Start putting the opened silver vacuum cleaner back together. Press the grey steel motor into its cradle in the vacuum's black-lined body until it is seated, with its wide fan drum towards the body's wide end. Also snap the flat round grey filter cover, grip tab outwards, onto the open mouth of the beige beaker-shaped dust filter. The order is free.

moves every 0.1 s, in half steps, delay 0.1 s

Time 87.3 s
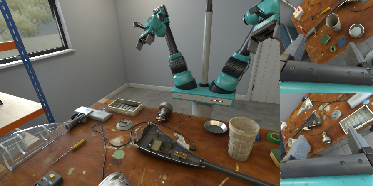C525 R499538498457560433439536571094 L616539406453566442474553581094

hold
R502508494
R507518485504498501495
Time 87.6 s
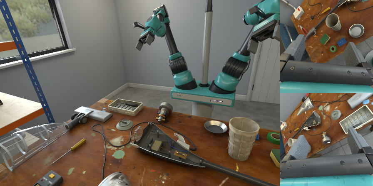C525 R500539497457560432439536571094 L616539406453566442474553581094

R517538467510496501500
R525560448516492500497
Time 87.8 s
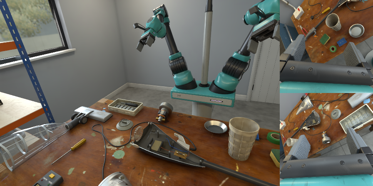C525 R501543494458562434438533571089 L616539406453566442474553581094

R530576436518490500500
R531580435521488500497
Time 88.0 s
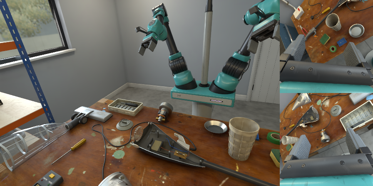C525 R505553485461568438435527571084 L616539406453566442474553581094

R533582433524486499500
R534582432526486501500
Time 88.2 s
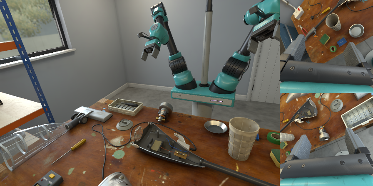C525 R508560480464572441432522570084 L616539406453566442474553581094

R534582432526484501500
R535582433525484498495
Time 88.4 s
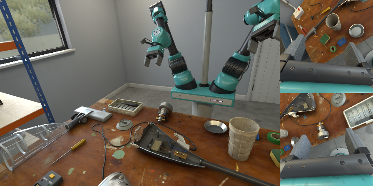C525 R511569473466578447428515567084 L616539406453566442474553581094

R535584433525482498500
R534584432525482498500
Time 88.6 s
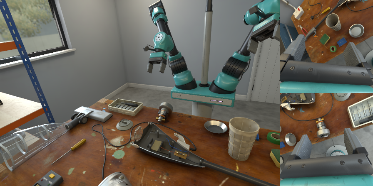C525 R515578465471583452424510564079 L616539406453566442474553581094

R531584435524484497500
R529586438521484497500
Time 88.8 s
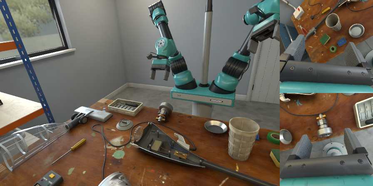C525 R519587458474587458420505560079 L616539406453566442474553581094

R522590446519484495500
R516592453517486496497
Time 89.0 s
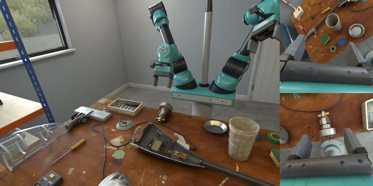C525 R521597452478591464416502555079 L616539406453566442474553581094

R507576467511490496500
R501554480506496500500
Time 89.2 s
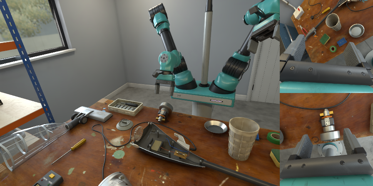C525 R522605448481593467414501552076 L616539406453566442474553581094

R499528492
R500512497500500500500
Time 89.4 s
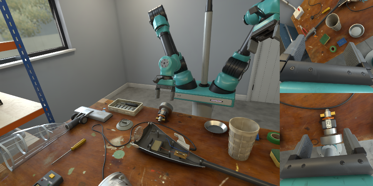C525 R522609447481593468414500551076 L616539406453566442474553581094

hold
hold
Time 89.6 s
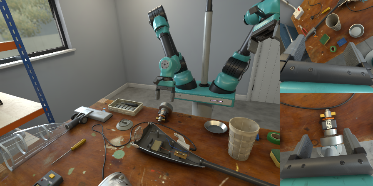C525 R522609447481593468414500551076 L616539406453566442474553581094

R497500500
R496512499
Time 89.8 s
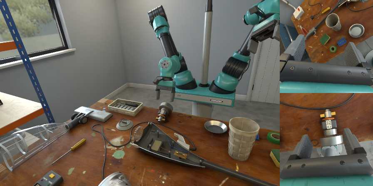C525 R522609447481593468414500551076 L616539406453566442474553581094

R491528495
R484554491500498500500
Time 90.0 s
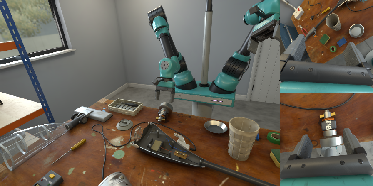C525 R521612446481593468414500551076 L616539406453566442474553581094

R479570488
R483568486
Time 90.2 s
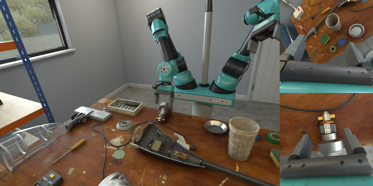C525 R518620445481593468414500551076 L616539406453566442474553581094

R490548487498500499460
R492530491500500500460
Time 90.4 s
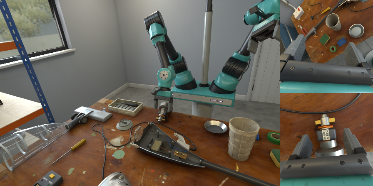C525 R517625444481593468414500551073 L616539406453566442474553581094

R497514495500500500460
R500504497500500500460
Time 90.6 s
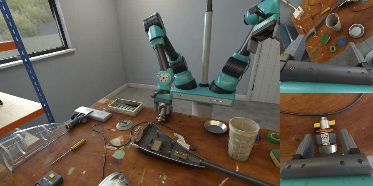C525 R517627443481593468414500551051 L616539406453566442474553581094

R500500500500500500460
R499500502500500500490
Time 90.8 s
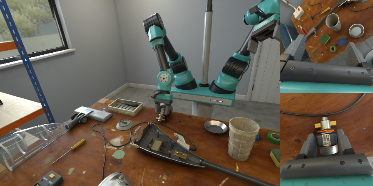C525 R517627443481593468414500551050 L616539406453566442474553581094

R499500502500500500490
R499500502500500500490
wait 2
R500492500
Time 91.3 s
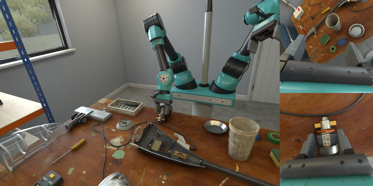C525 R517627443481593468414500551050 L616539406453566442474553581094

R500482500498502499500
R500462500496518492500
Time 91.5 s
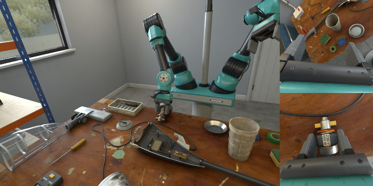C525 R517626443481593467414501551050 L616539406453566442474553581094

R501448498491540482500
R504442493488560474500
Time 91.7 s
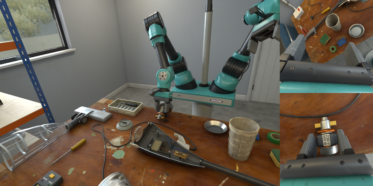C525 R517621443482593467422508562050 L616539406453566442474553581094

R500450487486572467500
R500462484487576463500
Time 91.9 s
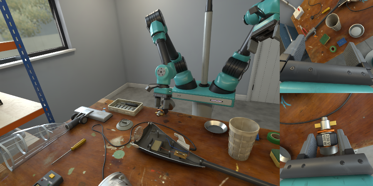C525 R517616441484593466443520580050 L616539406453566442474553581094

R499466483487578463500
R500470479488578461500
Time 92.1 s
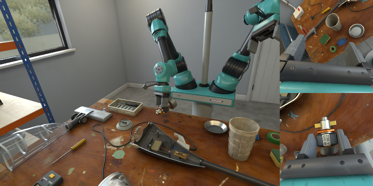C525 R517612439487593466472530591050 L616539406453566442474553581094

R499472476489580460500
R499478476491578461500
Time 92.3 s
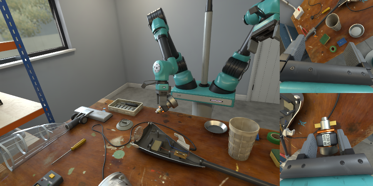C525 R516610437491593465506536593050 L616539406453566442474553581094

R499478476492576460500
R498480475494576458500
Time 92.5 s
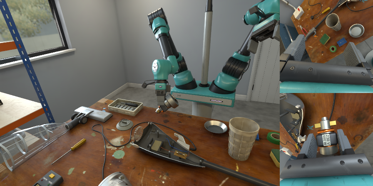C525 R516608434494593465537535586050 L616539406453566442474553581094

R499482473495578459500
R499486473498578459500
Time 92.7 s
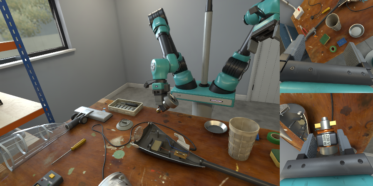C525 R516606430498593464571526565050 L616539406453566442474553581094

R499486473498576456500
R498486475500576456500
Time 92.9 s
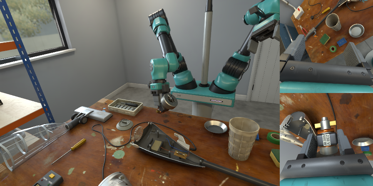C525 R516605428502593464586516548050 L616539406453566442474553581094

R498488475503576456500
R498490472506576455500
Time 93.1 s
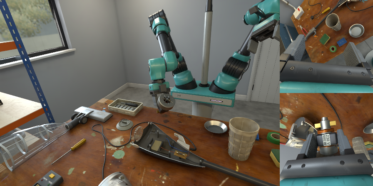C525 R515604425507593464598500520050 L616539406453566442474553581094

R498488472508574457500
R498488472510574457500
